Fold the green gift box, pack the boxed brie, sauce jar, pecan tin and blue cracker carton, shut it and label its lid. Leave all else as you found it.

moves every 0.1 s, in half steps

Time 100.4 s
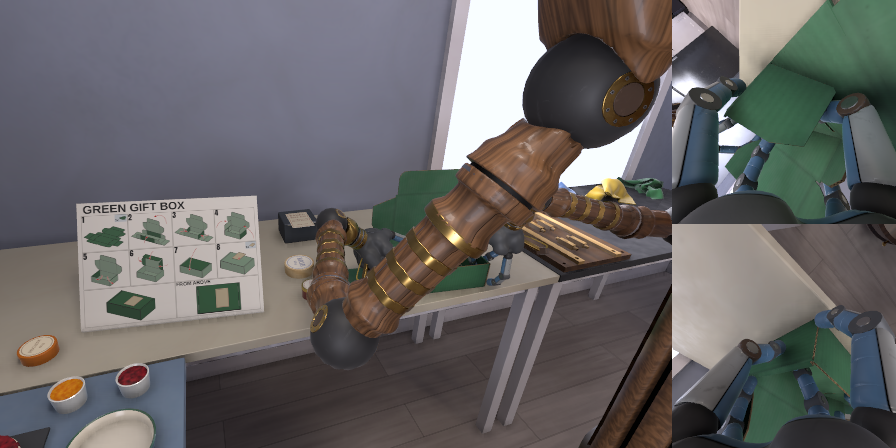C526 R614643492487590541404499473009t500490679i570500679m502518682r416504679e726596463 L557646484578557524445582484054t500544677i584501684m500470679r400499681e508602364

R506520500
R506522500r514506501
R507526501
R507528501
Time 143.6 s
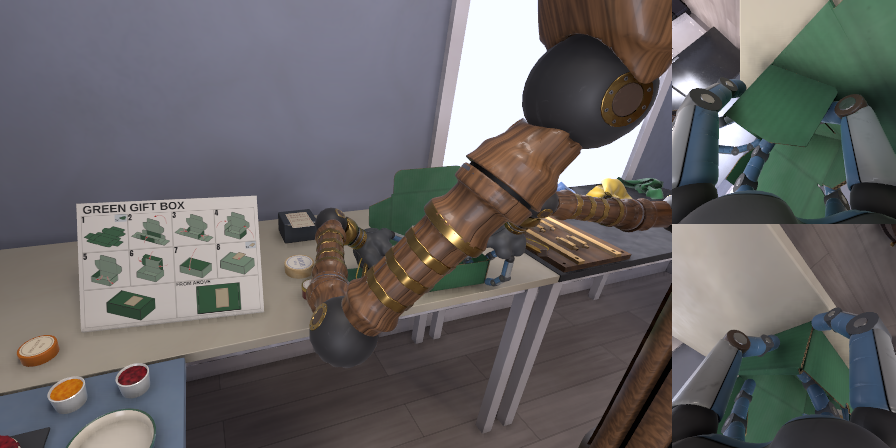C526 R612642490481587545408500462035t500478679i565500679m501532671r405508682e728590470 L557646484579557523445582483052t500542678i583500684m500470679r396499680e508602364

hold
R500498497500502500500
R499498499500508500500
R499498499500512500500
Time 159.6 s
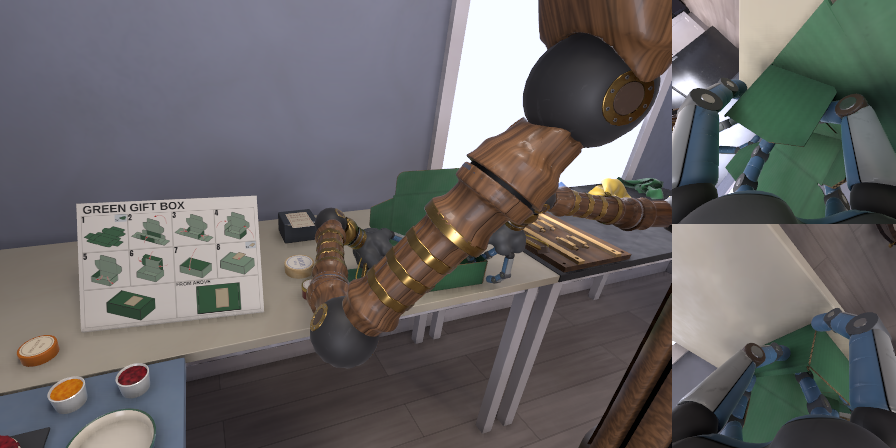C526 R614642493484589543406500466003t500500674i564500679m500522679r419499680e728590469 L556646484578558523445582483053t500543678i582500684m500470679r397500681e508602364

hold
Rt500522483r501501500
Rt500519485
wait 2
R494500494503496500500
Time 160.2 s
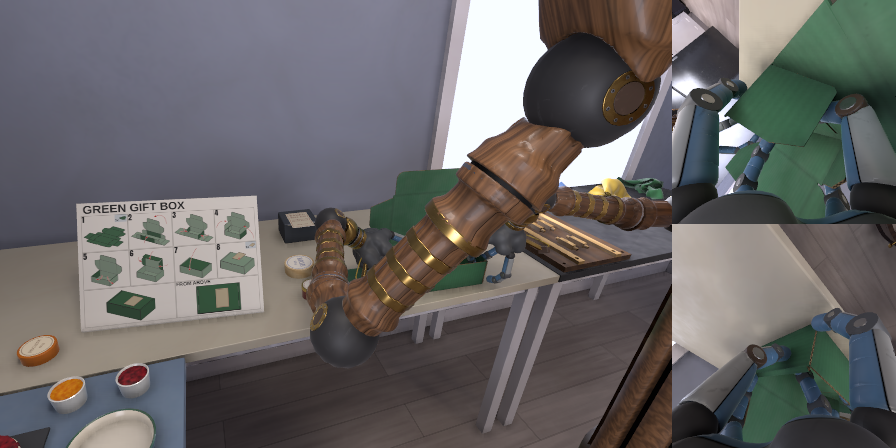C526 R614642493484589544406500466003t500501675i564500679m500523679r422500679e728590469 L556646484578558523445582483053t500543678i582500684m500470679r397500681e508602364

R496502496504494501500
R497502497506492503500
R497502497506488503500
R497502497503486503500
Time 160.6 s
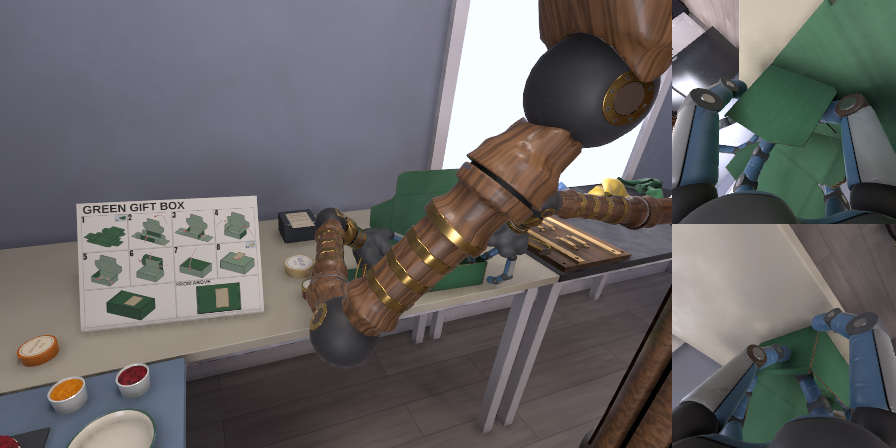C526 R614643493480587545409500459003t500501675i564500679m500523680r423500679e731588470 L556646484578558523445582483053t500543678i582500684m500470679r397500681e508602364

R497502497501488501500
R496500499500490500500
R496500499500490500500
hold
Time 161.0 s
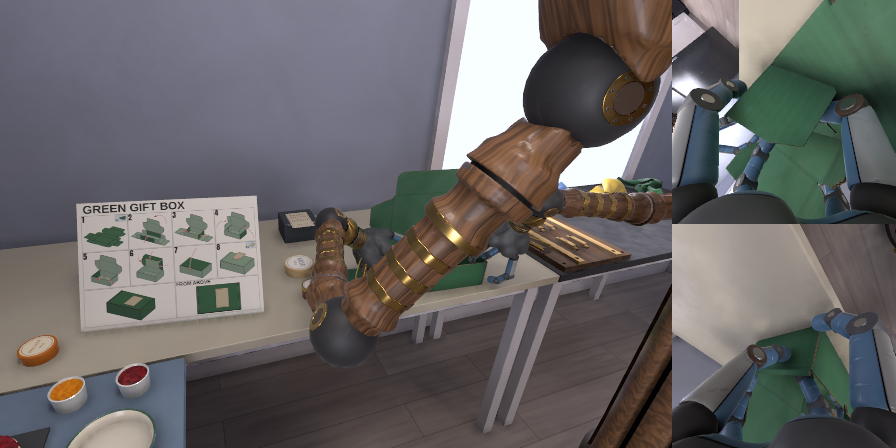C526 R615643493477587544412500453003t500501675i564500679m499523680r422500679e734584471 L556646484578558523445582483053t500543678i582500684m500470679r397500681e508602364

hold
R496502496497496497500
R494502497493496496500
R494506497493496496500
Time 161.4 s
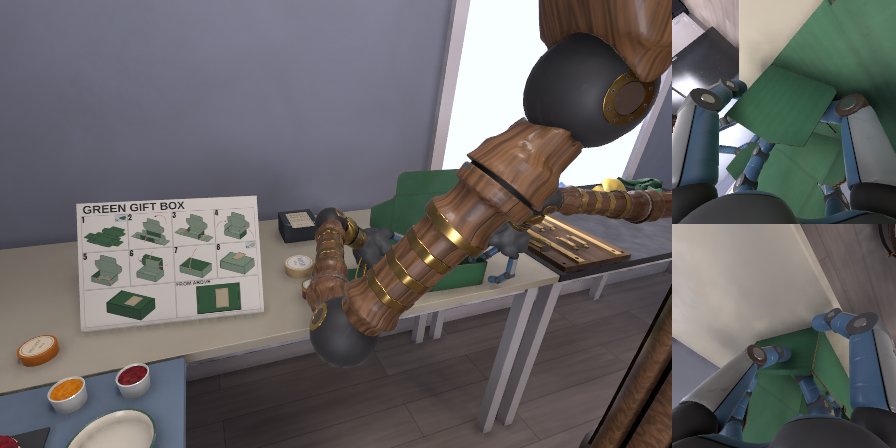C526 R614643493477588541412500452003t500501675i564500679m499523680r422499679e734584472 L556646484578558523445582483053t500543678i582500684m500470679r397500681e508602364

R496510496493498496500t500501497
Rt500498499r502502500
Rt500497500r504502501
Rt500502497r506505501
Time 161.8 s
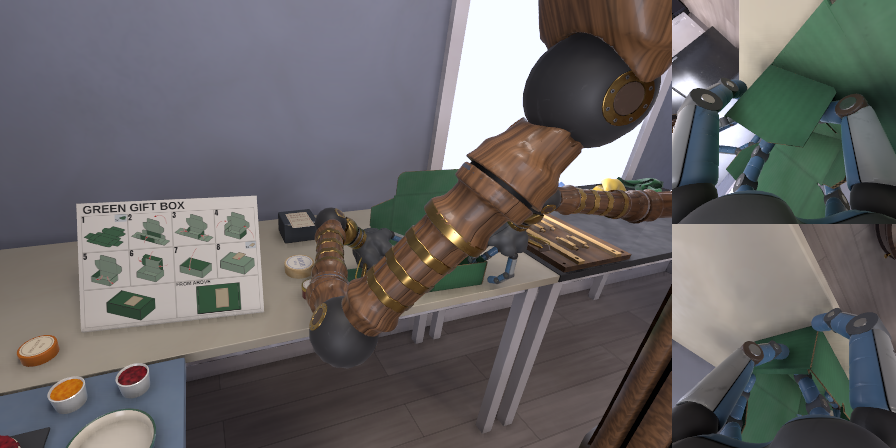C526 R614643493477589541412500452004t500496675i564500679m498520679r420497678e733584473 L556646484578558523445582483053t500543678i582500684m500470679r397500681e508602364

R501510499494498497500t500508494r509508502
Rt500513491r511511502
hold
hold
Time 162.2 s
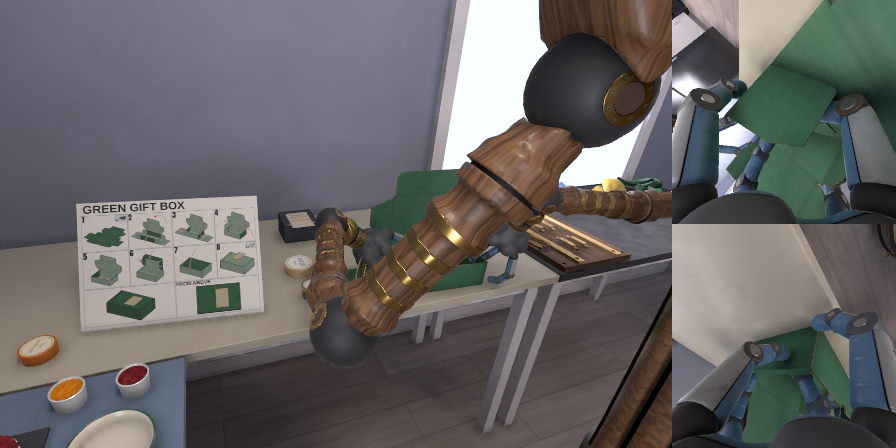C526 R614643493477588541412499452004t500499674i564500679m499522679r421500679e734584472 L556646484578558523445582483053t500543678i582500684m500470679r397500681e508602364

Rr504502499
Rm501485493r506502499
R500512497492498494500r507502498
R500514497490500493500r509503499
